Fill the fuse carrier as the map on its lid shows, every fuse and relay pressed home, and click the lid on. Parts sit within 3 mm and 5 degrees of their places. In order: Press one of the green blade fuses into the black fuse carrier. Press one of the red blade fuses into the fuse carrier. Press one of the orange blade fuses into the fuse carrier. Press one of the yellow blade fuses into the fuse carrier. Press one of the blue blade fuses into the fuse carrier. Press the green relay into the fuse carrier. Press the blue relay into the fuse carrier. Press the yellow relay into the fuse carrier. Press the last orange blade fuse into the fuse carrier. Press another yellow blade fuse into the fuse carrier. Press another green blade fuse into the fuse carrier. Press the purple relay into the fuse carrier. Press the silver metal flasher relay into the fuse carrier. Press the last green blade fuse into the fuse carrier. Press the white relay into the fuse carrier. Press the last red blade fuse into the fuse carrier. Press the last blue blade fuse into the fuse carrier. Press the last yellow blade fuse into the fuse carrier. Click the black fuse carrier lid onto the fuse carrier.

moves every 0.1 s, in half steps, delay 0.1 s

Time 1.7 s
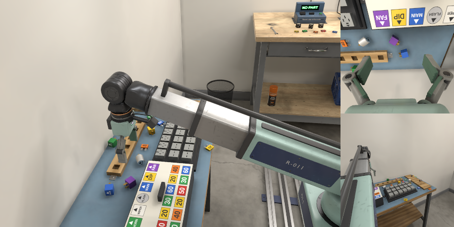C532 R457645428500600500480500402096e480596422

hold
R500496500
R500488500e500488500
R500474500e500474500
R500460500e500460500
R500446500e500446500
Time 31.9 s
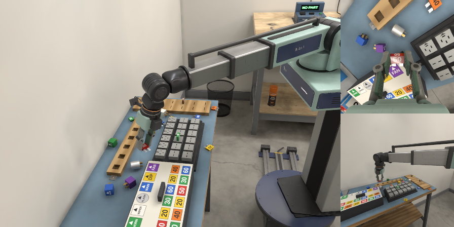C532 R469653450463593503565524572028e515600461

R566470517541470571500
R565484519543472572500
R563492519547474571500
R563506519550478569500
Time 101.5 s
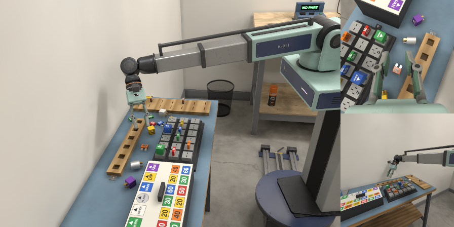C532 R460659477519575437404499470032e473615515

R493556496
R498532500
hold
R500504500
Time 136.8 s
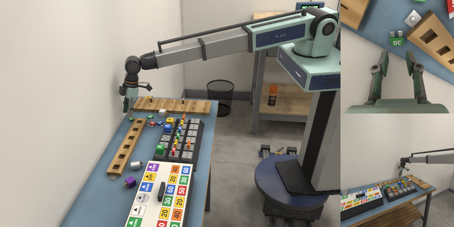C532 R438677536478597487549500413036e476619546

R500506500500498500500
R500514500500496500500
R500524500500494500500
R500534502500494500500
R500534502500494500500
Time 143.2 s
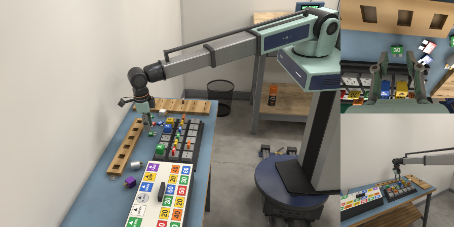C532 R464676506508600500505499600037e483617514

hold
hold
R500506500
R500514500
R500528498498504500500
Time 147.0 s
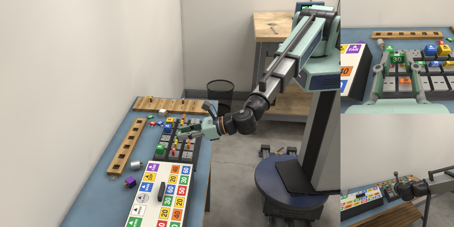C532 R502658462406527520520497598028e569633470

R527558465502500533500
R512548482
R503530495
hold
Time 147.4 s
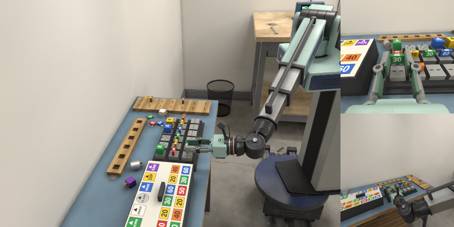C532 R507668456402509520520500598028e576653463

hold
hold
hold
R500506500
R502512500
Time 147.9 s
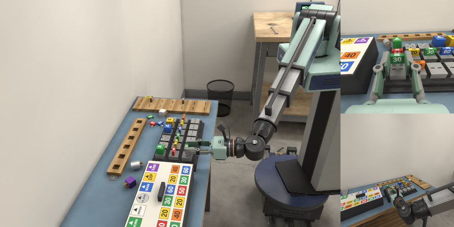C532 R507668456403509520521500598028e576653463

R502514499
R500514498
R500514500
R500514500
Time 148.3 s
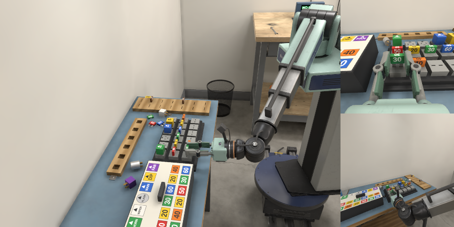C532 R507670456403509520521500598028e576655463

R500516500
R500520500
R500526500499500496500
R500528500500500492500
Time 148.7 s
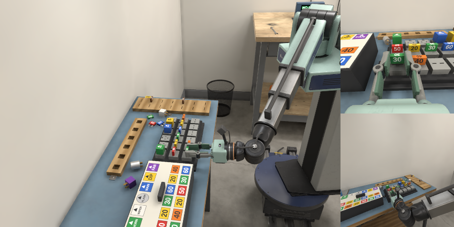C532 R507672456402508520520500598028e576657463

R500532500498500489500
R500536500
R500534500498500489500
hold
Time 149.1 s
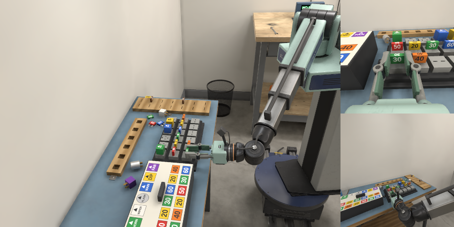C532 R507673456402508520520500598028e575658463

R499502498500500500500
hold
hold
hold
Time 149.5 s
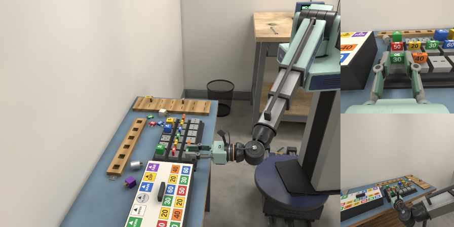C532 R507673456402508520520500598028e576658463

hold
R498506500500500498500
R498510500
R498506500
R499502498
R499500498500500500500
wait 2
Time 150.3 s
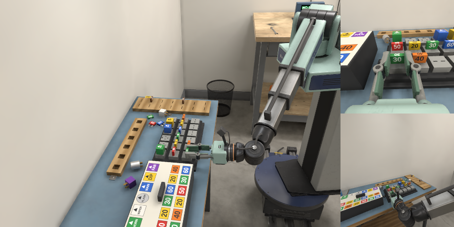C532 R507673456402508520521500598028e576658463

hold
R498502500500500500510
R498500500500500500505
R498486500
R496466499496500499500
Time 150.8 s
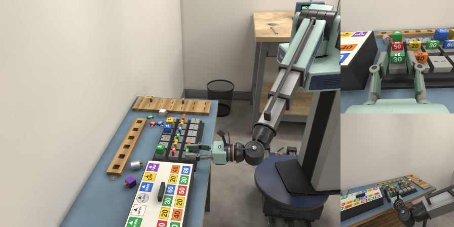C532 R507673456402508520520500598038e575658463

R485436494481500494500
R472416487460502487504
R454410479438506477500
R440420474419510471500
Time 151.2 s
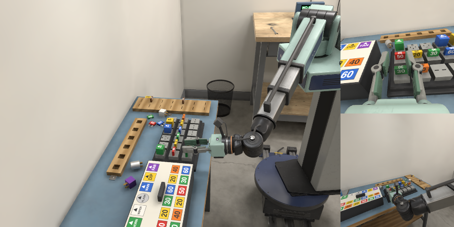C532 R503662454404518519522515596036e572644462

R431436471407516466500
R427452469404522463500
R427462469404530461500
R426474466407538460500
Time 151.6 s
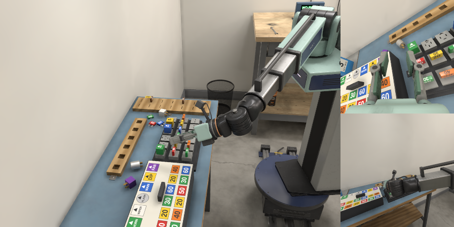C532 R493654450410542514536550579037e562627461

R425482468409544458500
R424490466414550455500
R423496468419556452500
R423502468423560451500
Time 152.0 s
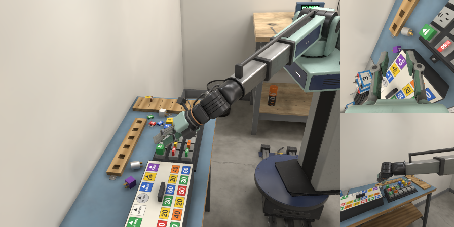C532 R480651445429570506568567529037e538609458

R423512468428566448500
R425520468434568448500
R423530468441572445500
R425542468447574445500
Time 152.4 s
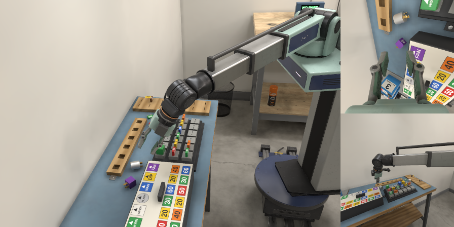C532 R468653439453588498586545478037e514602456

R427560469454576444500
R431578471462574444500
R444594477472560452500
R457598482482546465500
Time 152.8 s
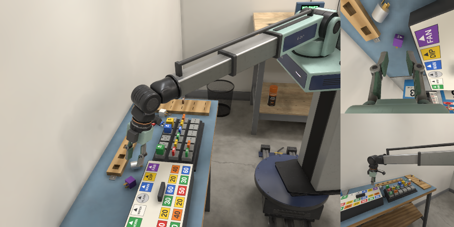C532 R458662435477597491579514440037e494605455

R476584490490528479500
R489564495494514488500
R496538499
hold
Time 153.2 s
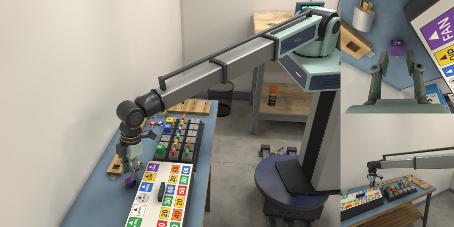C532 R453675433488598488569500428037e481616454

R500506500500500500500
hold
hold
R498506500
R498514500500502500500
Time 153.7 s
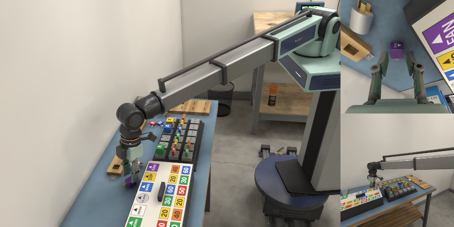C532 R453677433488599488569500428037e481618454

R498526500
R500534500500504502500
R500534500
R500532500
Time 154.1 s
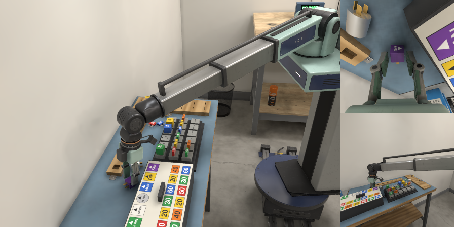C532 R453681433487598488568500427037e481621454

R500524500
R500516500
R500508500
R500504500500500500463
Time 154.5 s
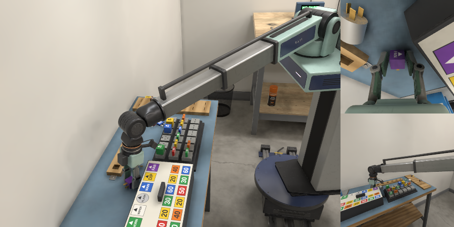C532 R453685433487598488568500426037e481625454

hold
hold
hold
hold
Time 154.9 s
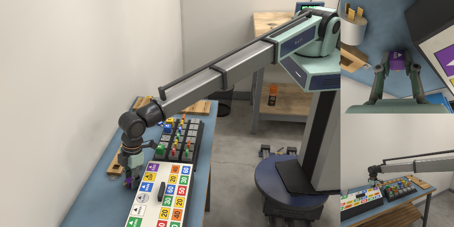C532 R453685433487598488568500426027e481625454

hold
R500496500
R500484500500500502500
R501466502497502503500
R509434514489510502500
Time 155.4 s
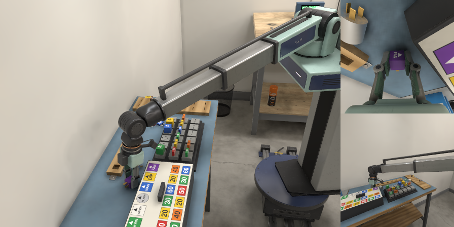C532 R453683433486598488568500426027e482624454

R515410532480522497500
R526398557468538486500
R535402580460552478500
R541418596452562468500
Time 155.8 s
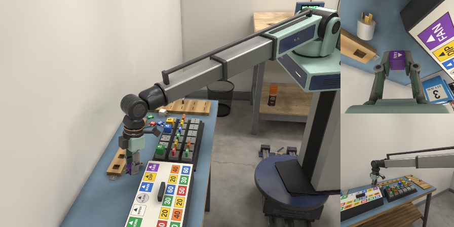C532 R456668440488596476554486417027e485612467

R546432603449568463500
R549446606448570457500
R549456608449570453500
R549464608450568449500
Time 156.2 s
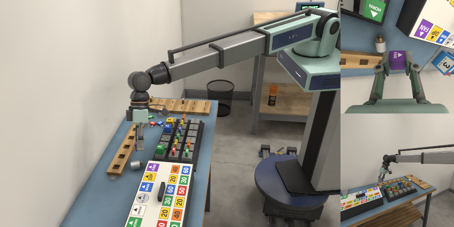C532 R463659455494590456520458411027e488607487

R548470610451566445500
R550478610452566444500
R551484608451564439500
R549488608451562439500
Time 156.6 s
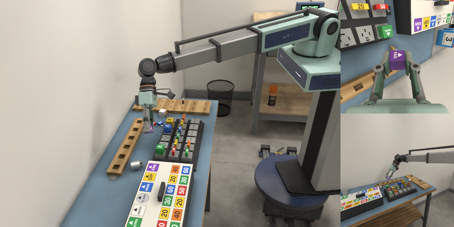C532 R470655473499576435472437427027e494609514

R549492608449560437500
R549498608450558435500
R549504606450556433500
R550510604448554430500
